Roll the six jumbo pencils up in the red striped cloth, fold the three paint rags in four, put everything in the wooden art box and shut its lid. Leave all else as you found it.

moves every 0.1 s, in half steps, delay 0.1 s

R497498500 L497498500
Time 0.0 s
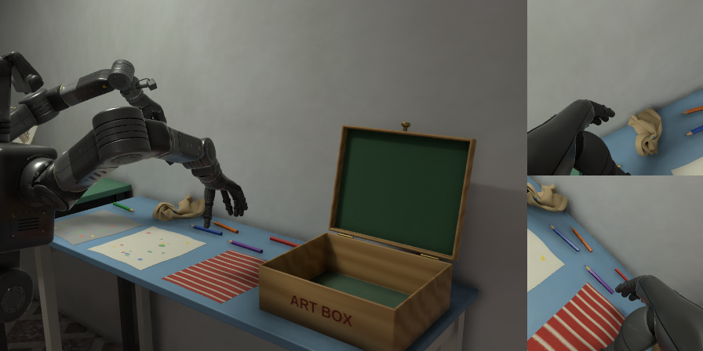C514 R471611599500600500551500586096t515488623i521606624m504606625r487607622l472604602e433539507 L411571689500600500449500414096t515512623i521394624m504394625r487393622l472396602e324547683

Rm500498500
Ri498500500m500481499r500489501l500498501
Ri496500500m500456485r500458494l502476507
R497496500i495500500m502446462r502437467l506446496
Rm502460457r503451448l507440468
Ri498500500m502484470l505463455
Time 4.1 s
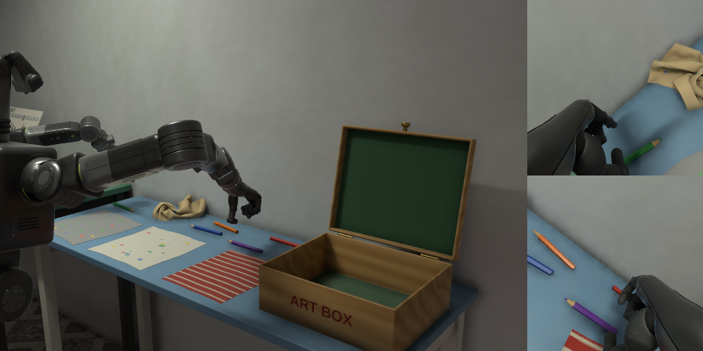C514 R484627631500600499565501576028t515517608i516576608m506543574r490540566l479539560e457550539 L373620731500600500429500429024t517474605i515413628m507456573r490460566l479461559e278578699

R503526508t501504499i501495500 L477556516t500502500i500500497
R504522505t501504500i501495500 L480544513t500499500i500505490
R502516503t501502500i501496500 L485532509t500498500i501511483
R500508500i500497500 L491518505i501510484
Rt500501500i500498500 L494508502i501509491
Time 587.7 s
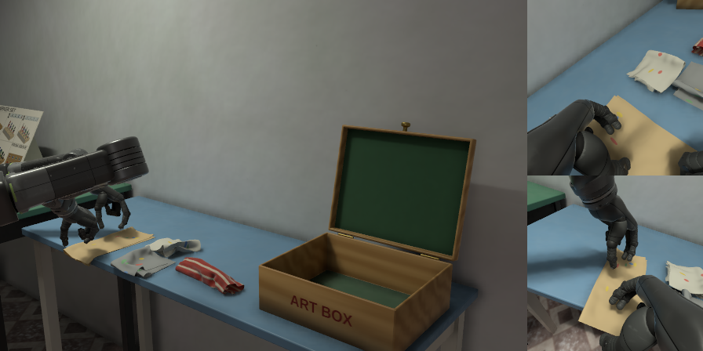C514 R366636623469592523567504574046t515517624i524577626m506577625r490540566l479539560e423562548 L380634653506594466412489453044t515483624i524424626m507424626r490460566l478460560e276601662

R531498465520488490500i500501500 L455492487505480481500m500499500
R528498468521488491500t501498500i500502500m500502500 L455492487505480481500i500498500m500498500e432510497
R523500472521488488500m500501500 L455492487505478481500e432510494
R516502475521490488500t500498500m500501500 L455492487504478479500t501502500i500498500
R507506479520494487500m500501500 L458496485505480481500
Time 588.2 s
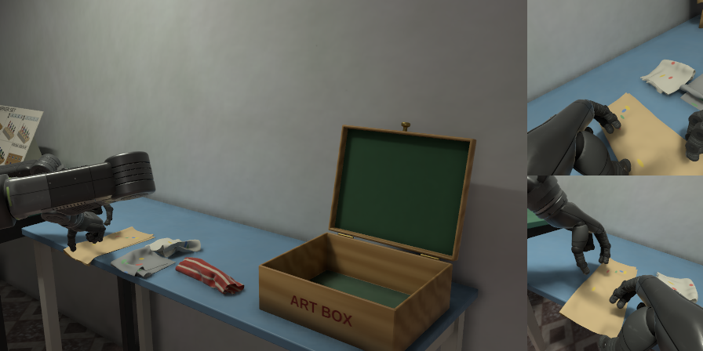C514 R373635617474590535559486579050t515515624i524579626m506580625r490540566l479539560e429567535 L371632651526593474421505439047t514484624i524422626m507422626r490460566l478460560e261603661

R499508483521498484500t500498500i500502500m500502500 L461496485507480479500t500502500m500499500
R495510486519500482500e501540504 L464500480512486480500i500499500
R490510487521502484500e497540512 L466504473515492481500t500502500i500498500m500498500
R490510487521500484500t500499500m500501500e496542511 L471508467521498481500
R490512487521500484500t500498500i500502500m500502500 L475512461522500480500t500502500m500498500
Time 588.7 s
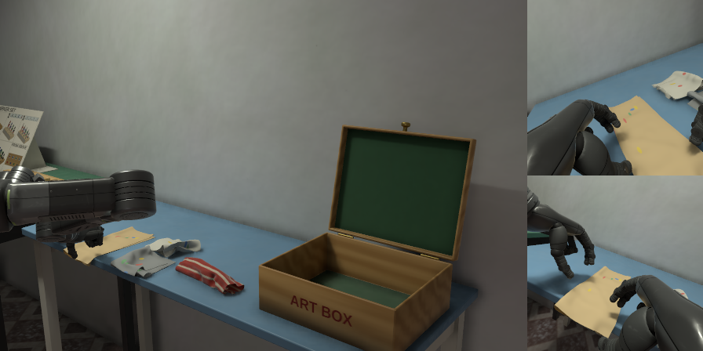C514 R373637613486584552554462576054t515512624i524581626m506581625r490540566l479539560e430579533 L361632646546588488433525430052t515487624i524420626m507420626r490460566l478460560e246610656

R491512489519500482500e497558502 L476514460524502482500i500499500
R490510487522500483500t500498500e494566495 L478512462524500482500t500502500i500498500m500498500
R490510487522500483500e492564493 L478514462522500480500t500501500
R493512488521500484500i500501500m500501500e489560489 L478514462522500480500t500502500
R491512489519500482500t500499500e488564484 L475514461522500480500t500501500
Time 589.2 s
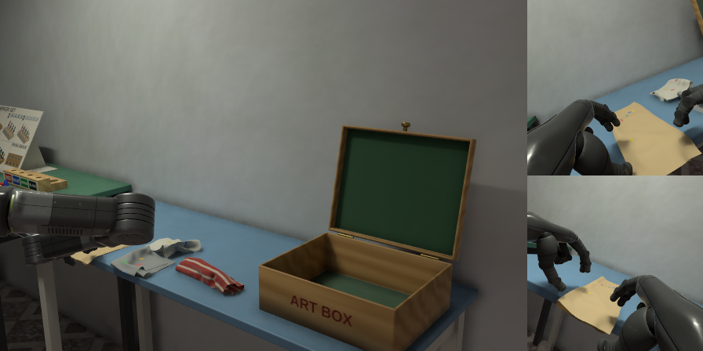C514 R371640611498575566546442567058t515510624i524583626m507583625r490540566l479539560e428594532 L356635637560580504439549438057t515489625i524417626m507417626r490460566l478460560e238620648

R491512489519500482500e487564480 L476514463524500482500t500502500i500498500m499498500
R490514490521500484500e485556487 L477516464524500482500t500501500
R490514490521500484500e483552488 L481516466524500479500i500499500
R488514491522500483500e481554485 L484518469524500479500
R490514490521500484500 L486522473522500480500
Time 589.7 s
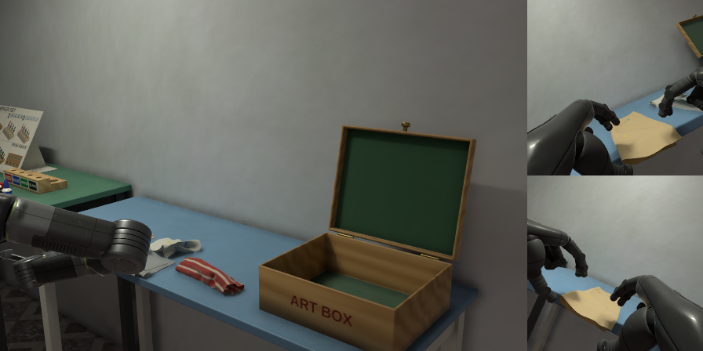C514 R370643609507564577538427557060t515509624i524584626m507584625r490540566l479539560e426605529 L352638630571568518448568449060t515490625i524416626m506415626r490460566l478460560e231627640

R491514492521500484500 L492522476524500482500
R489514493521500484500e482540494 L491526479524500482500
R489514493522500483500e479544486 L491526479525500480500
R489514493519500482500e480540488 L491526479524502479500
R491512492518500484500e482530494 L494522479521502481500
